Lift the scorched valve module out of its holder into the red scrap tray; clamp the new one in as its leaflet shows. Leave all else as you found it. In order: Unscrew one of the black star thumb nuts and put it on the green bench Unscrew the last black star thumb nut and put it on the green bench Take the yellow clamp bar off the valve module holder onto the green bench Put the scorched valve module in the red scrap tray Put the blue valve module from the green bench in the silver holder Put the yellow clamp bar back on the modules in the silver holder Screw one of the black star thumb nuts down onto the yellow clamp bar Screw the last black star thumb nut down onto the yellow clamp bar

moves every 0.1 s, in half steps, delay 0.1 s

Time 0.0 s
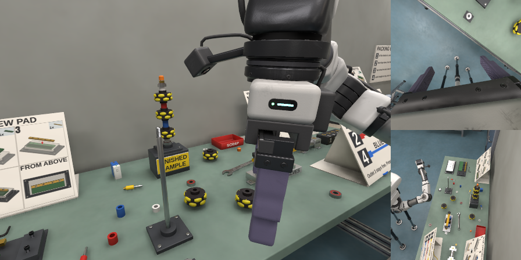C516 R518540300492600503528499596110e574521361

hold
R500496500
R500486500e500486500
R500472500e500472500
R500460500e500460500
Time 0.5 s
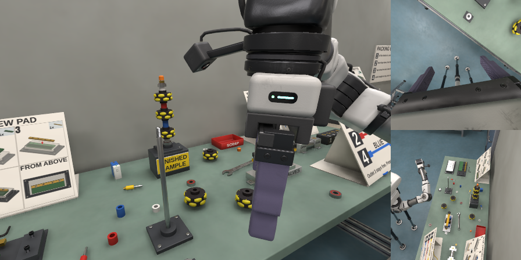C516 R518537300492600503528499596110e574518361

R500450500e499456498
R500446500e498452496
R500454500e499454498
R500458500e500456500
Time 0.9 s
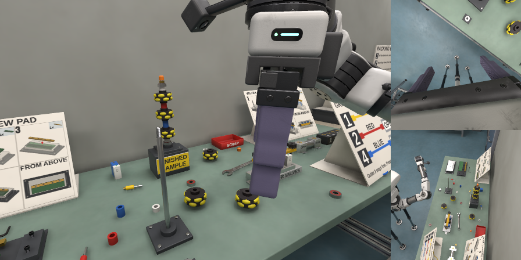C516 R518528300492600503528499596110e573511360

R500456500e500456500
R500456500e500456500
R500458500e500456500
R500458500e500456500
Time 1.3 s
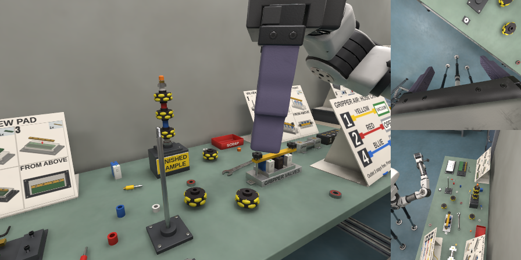C516 R518518300492600503528499596110e573501360

R500458500e500456500
R500458500e500458500
R500458500e500458500
R500462500e501460502
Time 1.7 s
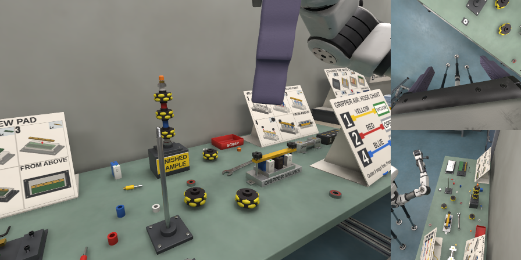C516 R518508300492600503528499596110e574490360

R500472500e500464504
R500486500
hold
hold
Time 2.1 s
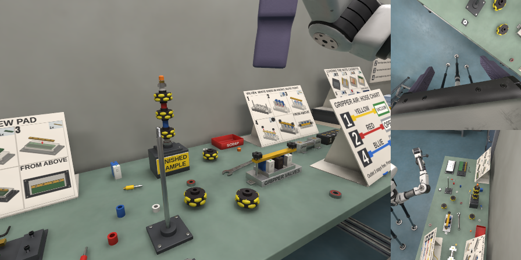C516 R518505300492600504528499596110e574485361

R500498500
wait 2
R498500501
R496500500499502503500
R488500499496506506500
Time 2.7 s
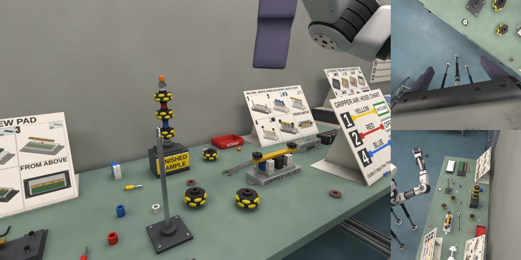C516 R518505300492600503528499596110e573485361

R480502501494512512500
R471502501494516516500e510498506
R464500500492518520500e512496507
R458498500489522523500e514500511
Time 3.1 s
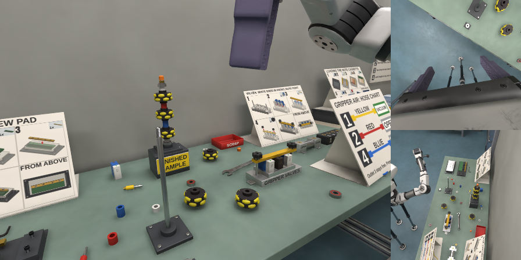C516 R514505300485599501535504593110e574486362

R451494504487524528500e513502514
R443490506484526532500e516502515
R436484506482528536500e519504517
R433478508479530539500e522504518
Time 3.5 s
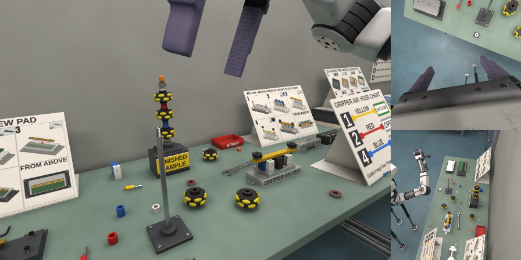C516 R504504301466594497549521585110e577485364

R430468512477528544500e525504519
R429460514473526546500e526506521
R432450515471524550500e528506522
R435438514467522551500e530504521
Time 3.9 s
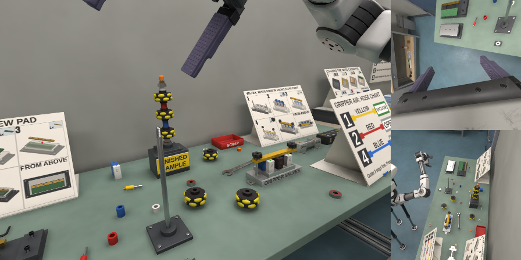C516 R487496303435575491553554565110e583487369

R444428514466516554500e533506522
R454422511464510555500e535506523
R467416505464502555500e537506522
R481412498465494552500e539506521
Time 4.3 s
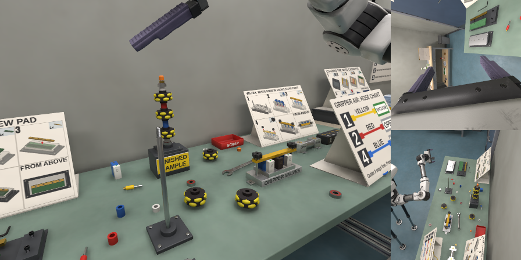C516 R477483306413547486537581545110e588487373

R498410492467488551500e541506520
R517414485468480549500e544506521
R533424482473472544500e546508522
R547438495480468541500e556510524
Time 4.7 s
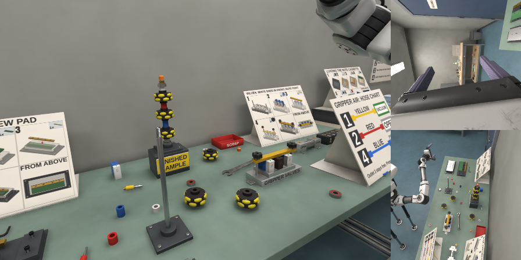C516 R476465305404508472501597524110e597488377

R552458519483470533500e568512525
R554484538484470521500e571514523
R555510540488470508500
R557538539496468495500e570518517
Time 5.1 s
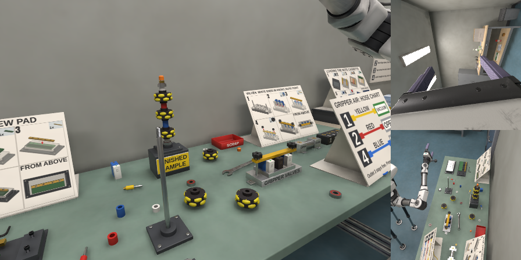C516 R486455308414481453474596508110e610490382

R559560538501468484500e572514512
R560586542507472472500e572512507
R562606545510478462500e573512504
R564624554514482451500e570512502
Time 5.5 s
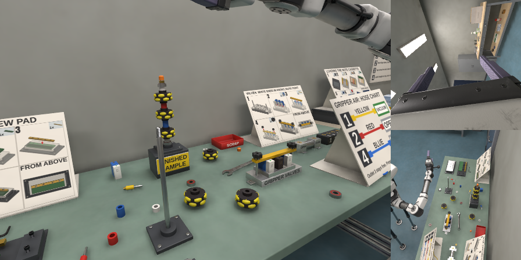C516 R499467316424488436483598502110e625493385

R567638565514490442500e570510497
R571644579516500437500e571510495
R577646590518508431500e565510493
R582646600519518429500e564508489
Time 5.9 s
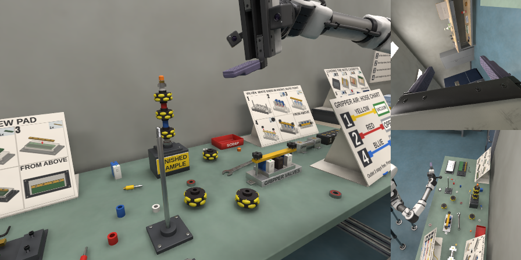C516 R513495329432523431521597512110e641496385

R588640608519526429500e560508486
R595630614517532430500e557508486
R602618615516538432500e552506484
R606604613518542436500e549504483
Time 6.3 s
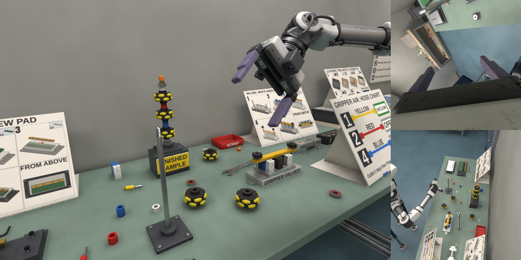C516 R532525351444563447568572514110e654499382

R609590610520546439500e545504483
R610574602518548445500e542502482
R607562593518546451500e539506483
R603550584517544456500e534504483
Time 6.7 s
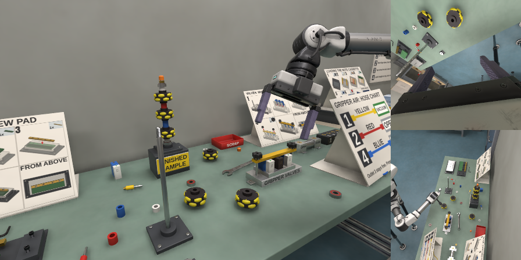C516 R555544374464589471593535494110e664501379

R596540574517542461500e528500484
R587530565517538467500e526502485
R576522552516534472500e521502488
R567516541511530477500e517502489
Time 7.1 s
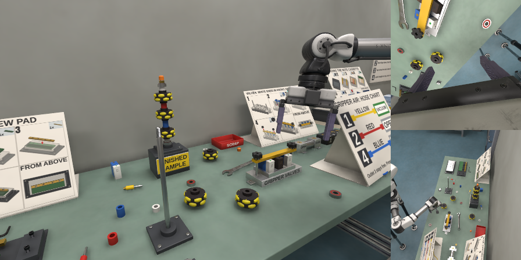C516 R575553390485598490594511467110e671502375

R553510532509524482500e514500491
R538506524509516487500e508498494
R525504515506510490500e505500497
R512502507
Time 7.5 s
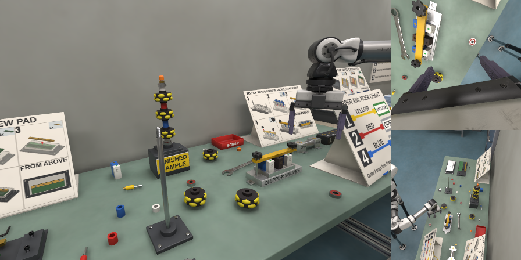C516 R587556397498600499587501451110e675503373

R504500503502502499500
R500500500
R500500500500500500500
R500500500
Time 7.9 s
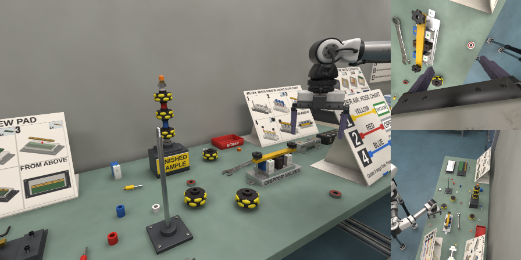C516 R589556398500600500586500449110e675503373

B501501500
B503506500
B505513500
B509521500
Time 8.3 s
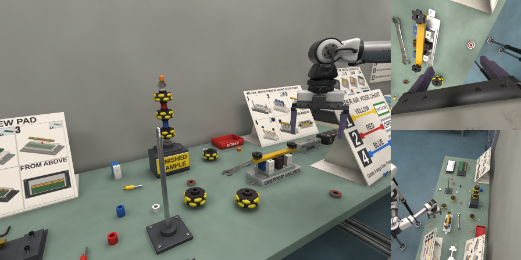C516 R588556398500600500586500449110e674503374

B512527500
B514532500
B516536500
B517540500
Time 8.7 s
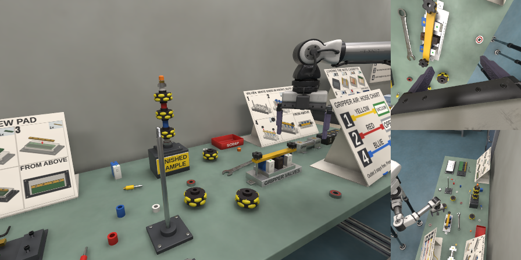C516 R576556400500600500586500449110e663503375

B518541500
B518541500
B517539500
B515536500
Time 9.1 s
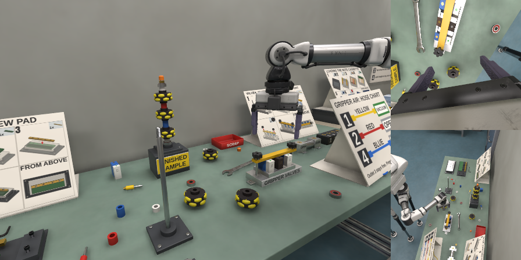C516 R558556403500600500586500449110e645503378

B514531500
B512526500
B509520500
B505513500
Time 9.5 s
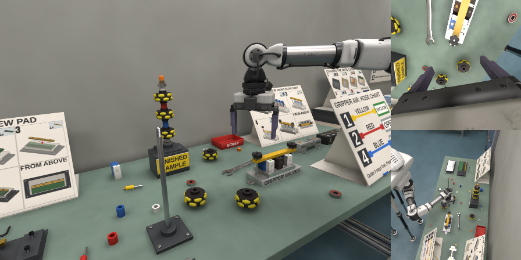C516 R543556405500600500586500449110e630503381

hold
hold
hold
hold
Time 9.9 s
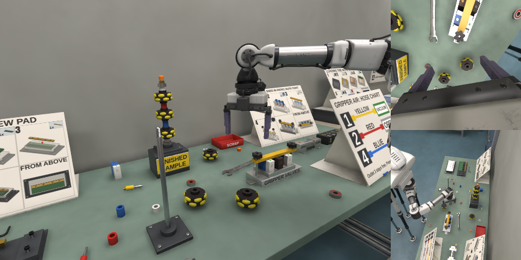C516 R540556406500600500586500449110e626503381

hold
hold
hold
R511508508500516500460
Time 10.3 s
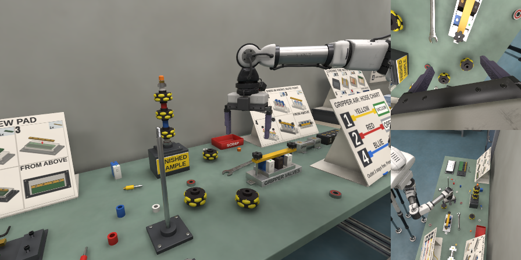C516 R540556406500600500586500449110e626503381

R523516520500534500460
R538524533500552500460
R545530538500564500500
R539526534500556500500
